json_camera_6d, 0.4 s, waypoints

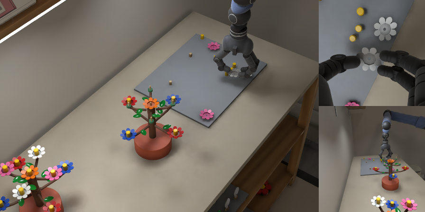R 287 -125 1989, 6 72 70, 94 20 -28, 32, tips 0 -33 160, 15 23 161, -15 21 160. Base. Camera 1390, -3 -70 -71
{"arm": {"position": [0.287, -0.125, 1.989], "rotation": [0.342, -0.669, 0.660, 0.938, 0.200, -0.284], "gripper": 0.032, "thumb": [0.000, -0.033, 0.160], "index": [0.015, 0.023, 0.161], "middle": [-0.015, 0.021, 0.160]}, "base": [0.000, 0.000, 0.000]}

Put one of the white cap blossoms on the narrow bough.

{"arm": {"position": [0.255, -0.146, 1.915], "rotation": [0.342, -0.669, 0.660, 0.938, 0.198, -0.285], "gripper": 0.017, "thumb": [0.000, -0.028, 0.157], "index": [0.015, 0.018, 0.159], "middle": [-0.015, 0.018, 0.159]}, "base": [0.000, 0.000, 0.000]}
